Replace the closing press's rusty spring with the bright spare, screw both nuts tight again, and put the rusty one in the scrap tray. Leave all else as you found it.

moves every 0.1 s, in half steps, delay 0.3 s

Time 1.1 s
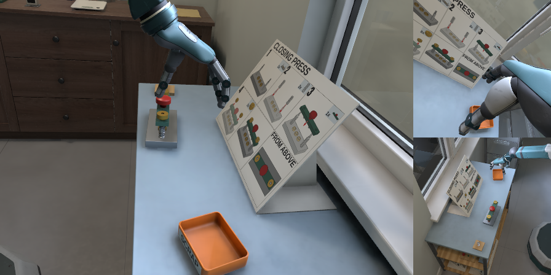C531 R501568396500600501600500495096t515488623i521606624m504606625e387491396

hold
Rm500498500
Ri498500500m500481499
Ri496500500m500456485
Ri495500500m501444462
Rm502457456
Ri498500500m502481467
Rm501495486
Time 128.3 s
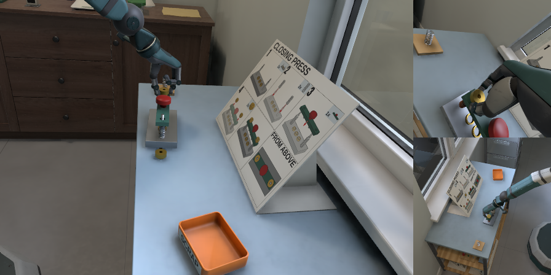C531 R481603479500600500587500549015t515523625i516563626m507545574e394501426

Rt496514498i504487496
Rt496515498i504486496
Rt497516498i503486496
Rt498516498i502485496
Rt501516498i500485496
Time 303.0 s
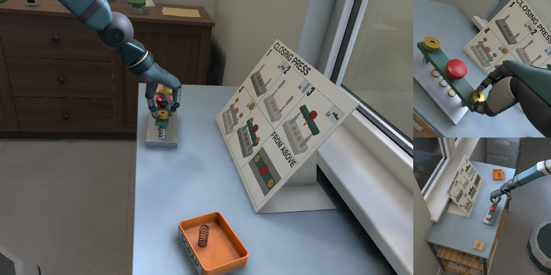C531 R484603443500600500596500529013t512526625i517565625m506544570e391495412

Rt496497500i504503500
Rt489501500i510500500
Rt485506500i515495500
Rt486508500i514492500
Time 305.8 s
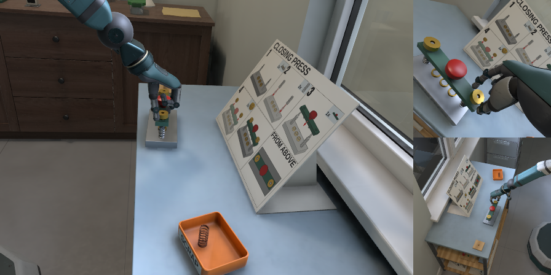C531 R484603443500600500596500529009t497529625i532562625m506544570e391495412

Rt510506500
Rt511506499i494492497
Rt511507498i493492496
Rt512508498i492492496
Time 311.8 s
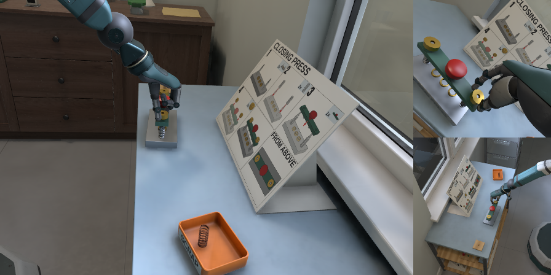C531 R484603443500600500596500529003t500533625i530559625m506544570e391495412

Rt511507499i493493497
Rt512507498i492493496
Rt513508497i493492496
Rt513510497i494491496
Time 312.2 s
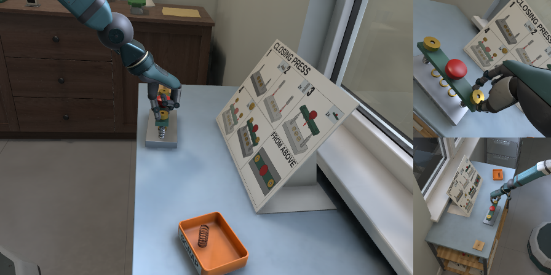C531 R484603443500600500596500529006t502531625i528560626m506544570e391495412

Rt512511497i495490497
hold
Rt504500500i497501500
Rt502497500i498504500
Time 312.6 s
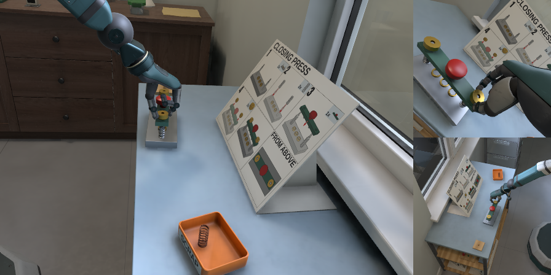C531 R484603443500600500596500529013t510527625i519564625m506544570e391495412

Rt501496500i499505500
Rt497497500i504503500
Rt490500500i511499500
Rt484505500i515495500
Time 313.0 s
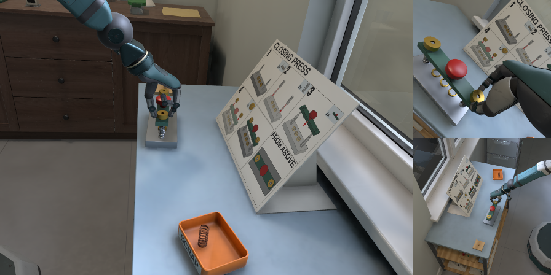C531 R484603443500600500596500529017t514524625i515568625m506544570e391495412

Rt485508500i514492500
Rt493509499i507492499
Rt503511499i499490498
Rt509513499i493488497
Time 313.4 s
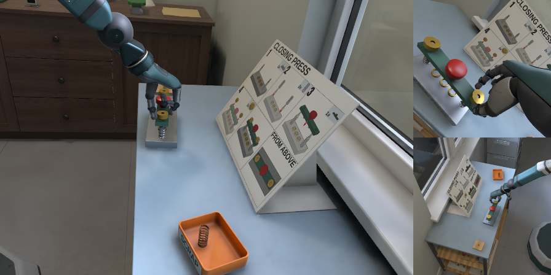C531 R484603443500600500596500529016t502524625i528567626m506544570e391495412

Rt511508500
Ri494492498
Rt510506499
Rt511507499i494492497
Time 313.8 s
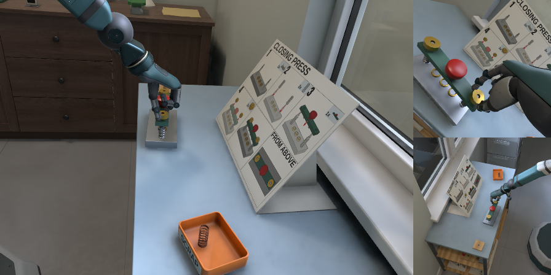C531 R484603443500600500596500529003t500533624i530559625m506544570e391495412

Rt511507498i493492496
Rt512508498i492492496
Rt513509497i493492496
Rt512511497i494490497
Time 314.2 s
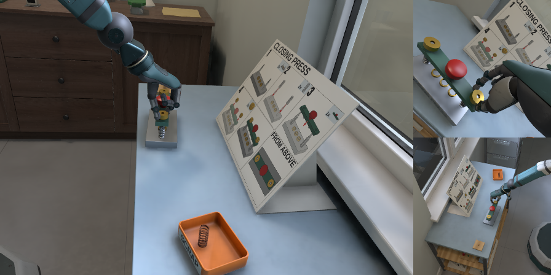C531 R484603443500600500596500529007t503530625i527561626m506544570e391495412

Rt510512497i496490497
Rt505500500i496501500
R500500500t503498500i498503500
Rt501495500i499505500
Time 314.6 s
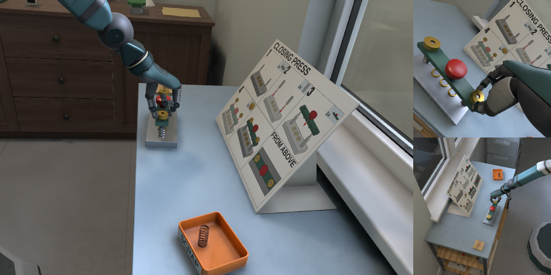C531 R484603443500600500596500529013t512526625i518565625m506544570e391495412

Rt499497500i502503500
Rt492499500i508501500
Rt486504500i513496500
Rt484507500i515493500
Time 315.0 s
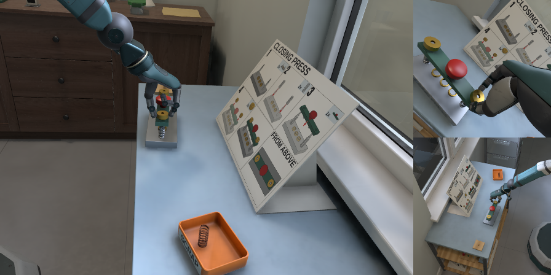C531 R484603443500600500596500529018t515523625i515569626m506544570e391495412

Rt490509499i510492499
Rt498510499i502491498
Rt506512499i495489498
Rt510512499i493488497
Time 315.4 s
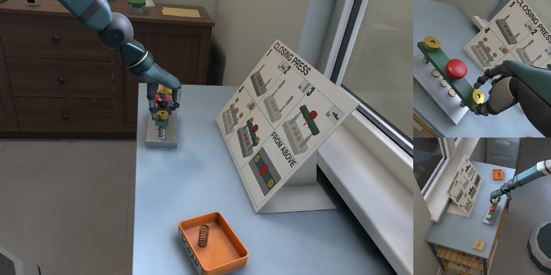C531 R484603443500600500596500529013t500526625i530565626m506544570e391495412

Rt510507500i494491498
Rt510506499i494492497
Rt511506499
Rt512507498i493492496
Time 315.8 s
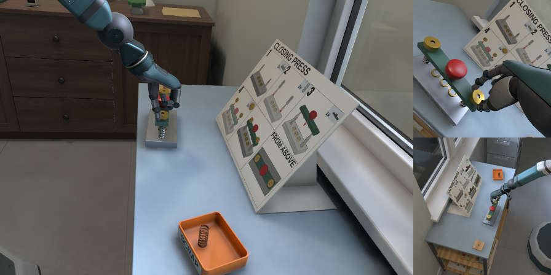C531 R484603443500600500596500529003t500533625i530559625m506544570e391495412

Rt512508498i493492496
Rt513509498i493492497
Rt512510497i493491496
Rt511511497i494490497
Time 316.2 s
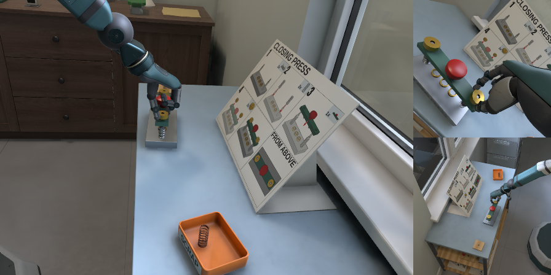C531 R484603443500600500596500529008t504529625i526561625m506544570e391495412

Rt509512497
Rt504499500i498502500
Rt502496500i500504500
R500500500t500496500i501505500
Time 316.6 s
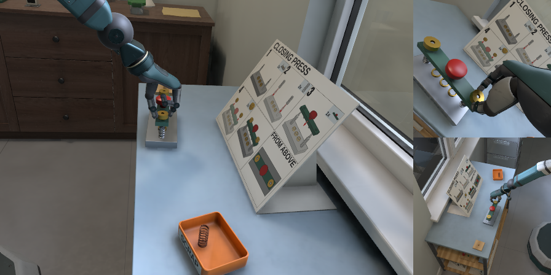C531 R484603443500600500596500529013t513526625i516565625m506544570e391495412

Rt495497500i505503500
Rt488501500i511499500
Rt484506500i515494500
Rt486508500i513492500
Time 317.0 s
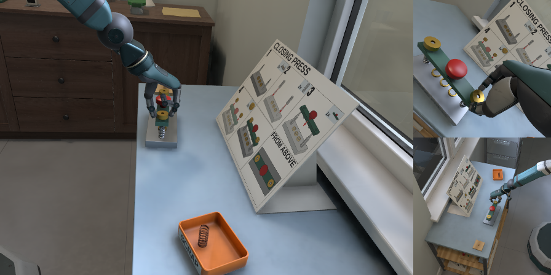C531 R484603443500600500596500529019t515523625i516569625m506544570e391495412

Rt494510499i505491499
Rt504512499i497489498
Rt510513499i493488497
Rt511507500
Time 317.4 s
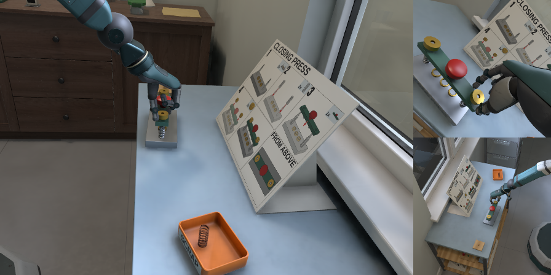C531 R484603443500600500596500529012t498527625i532564626m506544570e391495412

Ri494492497
Rt511506499i494492497
Rt511507499i493492497
Rt512508498i493492496
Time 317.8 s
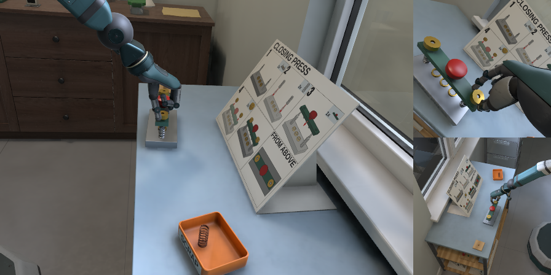C531 R484603443500600500596500529004t500533625i530559625m506544570e391495412

Rt512509497i493492496
Rt512510497i493491496
Rt511511497i494490497
Rt510512497
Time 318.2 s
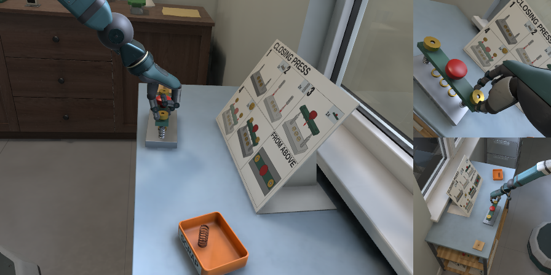C531 R484603443500600500596500529010t505529625i524563626m506544570e391495412

Rt505500500i497501500
Rt503497500i499503500
Rt501495500i499505500
Rt498497500i503503500
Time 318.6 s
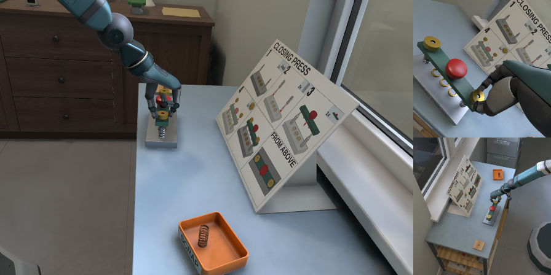C531 R484603443500600500596500529013t513526625i516565626m506544570e391495412

Rt491500500i509500500
Rt485504500i514495500
Rt484508499i514492499
Rt491509499i509492499
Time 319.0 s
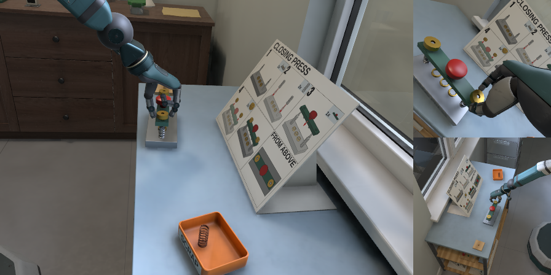C531 R484603443500600500596500529020t514522625i517570626m506544570e391495412

Rt500510500i500491499
Rt508512500i495489498
Rt510512499i493488497
Rt510507499i494491497
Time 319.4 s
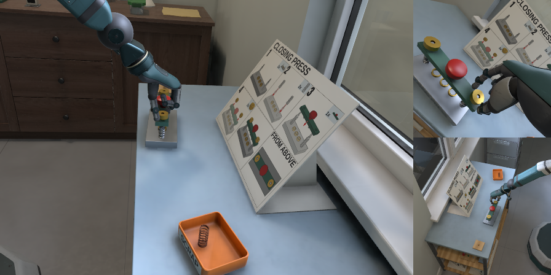C531 R484603443500600500596500529008t498530624i532561625m506544570e391495412

Rt511507499i494492497
Rt511506499i493492497
Rt511507498i493492496
Rt512508498i493492496
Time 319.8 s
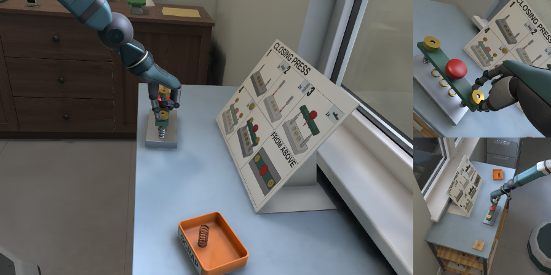C531 R484603443500600500596500529005t501532625i529559625m506544570e391495412

Rt513509497i493491496
Rt513511497i494491496
Rt512512497i495489497
Ri497489497
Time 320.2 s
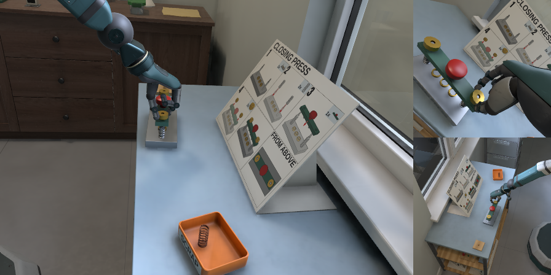C531 R484603443500600500596500529011t505528625i523563625m506544570e391495412

Rt503498500i498502500
Rt501495500i499504500
R500500500t499496500i501504500
Rt493498500i506502500
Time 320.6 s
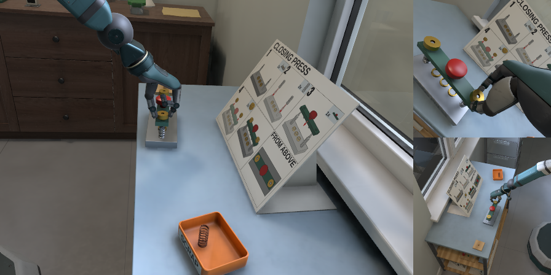C531 R484603443500600500596500529013t515526625i515565625m506544570e391495412

Rt487503500i513498500
Rt484507500i516494500
Rt488509500i511492500
Rt496509499i503491499
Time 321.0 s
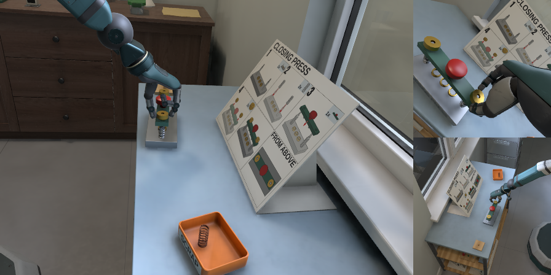C531 R484603443500600500596500529019t511522625i519569625m506544570e391495412

Rt505512499i496489498
Rt510512499i493488497
Rt511507500i494491498
Ri494492497
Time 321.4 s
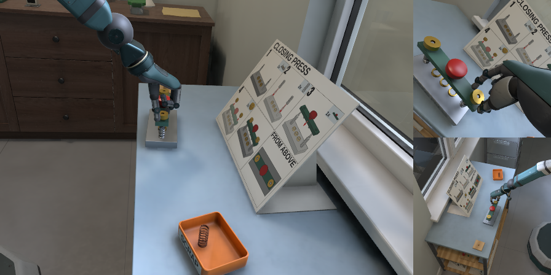C531 R484603443500600500596500529006t498532625i531560625m506544570e391495412

Rt511506499
Rt511507498i493492496
Rt512508498i493492496
Rt513509497i493492496
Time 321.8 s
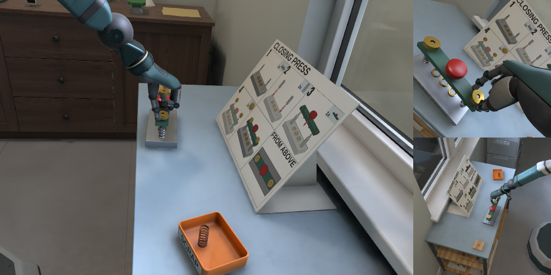C531 R484603443500600500596500529005t501532625i528560626m506544570e391495412

Rt513510497i494491496
Rt512511497i494490497
hold
Rt504499500i496501500
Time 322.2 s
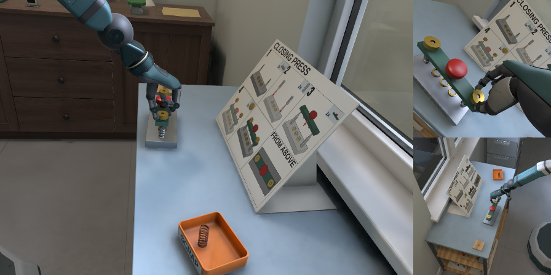C531 R484603443500600500596500529011t507528625i522564625m506544570e391495412

Rt502496500i499503500
Rt501495500i500504500
Rt497497500i504503500
Rt490501500i510500500
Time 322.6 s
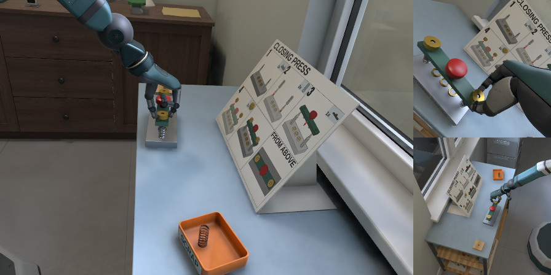C531 R484603443500600500596500529015t514525625i515566626m506544570e391495412

Rt485506500i515495500
Rt485508500i514492500
Rt493509499i507491499
Rt502511499i499490498
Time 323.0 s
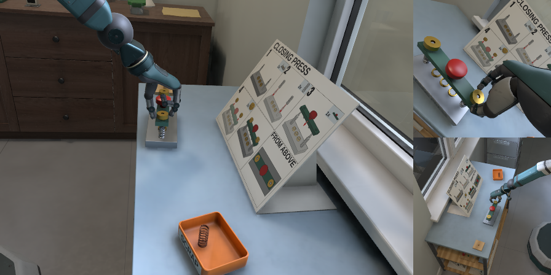C531 R484603443500600500596500529019t508522625i522569626m506544570e391495412

Rt508513499i493488497
Rt510508500
Rt510507500
Rt510506499i494492497
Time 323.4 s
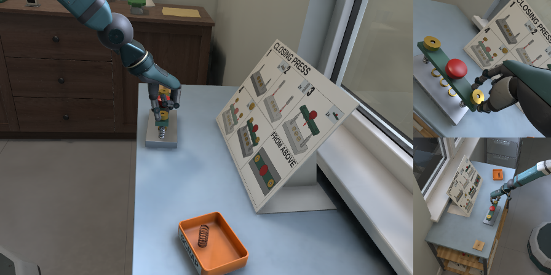C531 R484603443500600500596500529004t499533624i531559625m506544570e391495412

Rt511507499i494492497
Rt512507498i493492496
Rt513508498i493492496
Rt513509497i492492496
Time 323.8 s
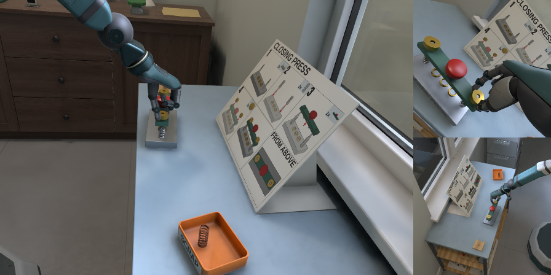C531 R484603443500600500596500529006t502531625i528560626m506544570e391495412

Rt513510497
Rt512511497i495490497
Rt507499500i496501500
Rt504497500i497503500
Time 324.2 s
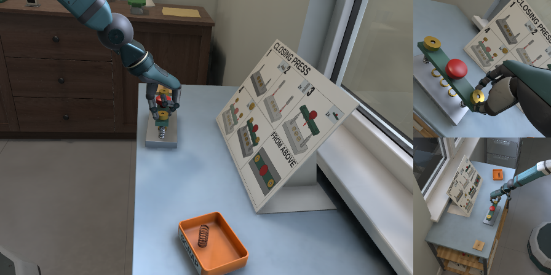C531 R484603443500600500596500529012t508527625i520564625m506544570e391495412

Rt503496500i499505500
Rt499497500i502503500
Rt493499500i508501500
Rt486503500i513497500
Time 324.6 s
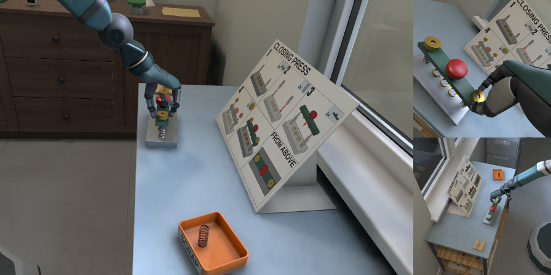C531 R484603443500600500596500529017t514524625i515568625m506544570e391495412

Rt484507500i515493500
Rt489509500i510492500
Rt498510500i502491499
Rt507512499i495489497
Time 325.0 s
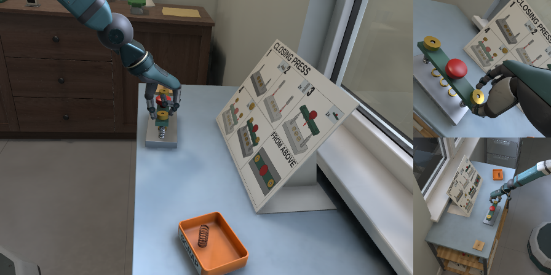C531 R484603443500600500596500529017t505523625i525568626m506544570e391495412

Rt510513499i493488497
Rt511507500i494491498
Ri494492497
Rt511506499i493492497
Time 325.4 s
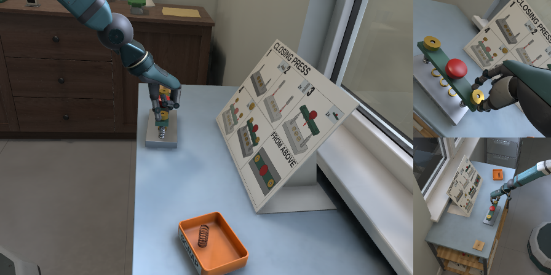C531 R484603443500600500596500529004t500533625i531559625m506544570e391495412

Rt512507498i493492496
Rt513507497i493492496
Rt514508497i493492496
Rt514509498i493491497
Rt513510498i494490497
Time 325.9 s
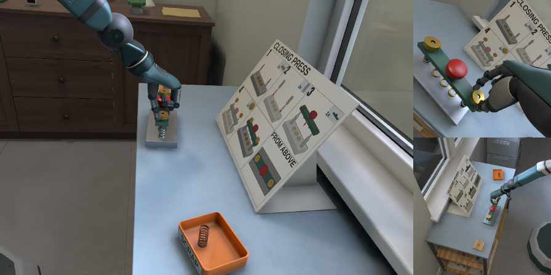C531 R484603443500600500596500529007t502531625i526561626m506544570e391495412

Rt512512498i496490497
Rt507498500i497502500
Rt506495500i498505500
Rt504495500i500505500
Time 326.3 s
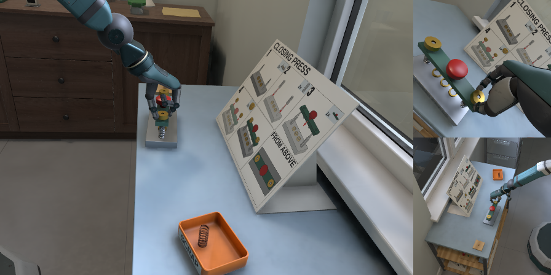C531 R484603444500600500596500529012t509527624i517565626m506544570e391495412

Rt497498500i505502500
Rt489502500i512498500
Rt484506500i515494500
Rt486508500i513492500
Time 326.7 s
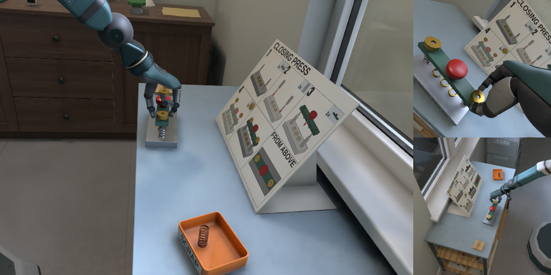C531 R484603443500600500596500529019t514523625i515569626m506544570e391495412

Rt494509500i505492499
Rt504512500i497490498
Rt510513499i493488497
Rt511508500
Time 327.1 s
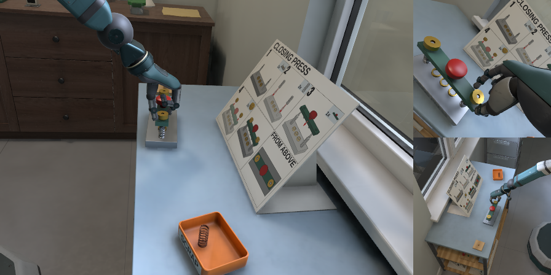C531 R484603443500600500596500529013t499526625i531565626m506544570e391495412

Rt510506499i494492497
Rt510506499
Rt511506498i493493496
Rt513507498i493493496
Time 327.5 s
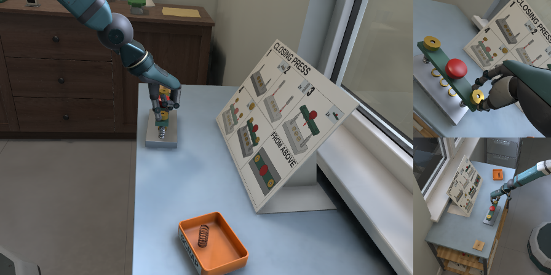C531 R484603443500600500596500529003t500533625i530559625m506544570e391495412

Rt514507498i492493497
Rt515508498i493492497
Rt516509498i494491497
Ri496490497
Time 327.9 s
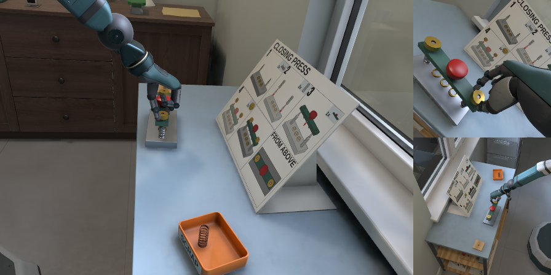C531 R484603444500600500596500529006t501531624i526561625m506544570e391495412

Rt511498501i495502500
Rt509496501i497504500
Rt509494501i499505500
Rt501497500i503503500
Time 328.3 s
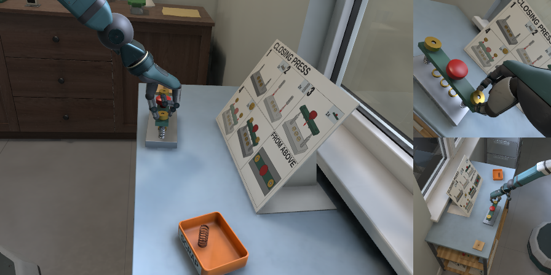C531 R484603443500600500596500529011t506528624i517564625m506544570e392495412

Rt492500500i509501500
Rt485504500i514496500
Rt484508500i514493500
Rt491509500i509492500
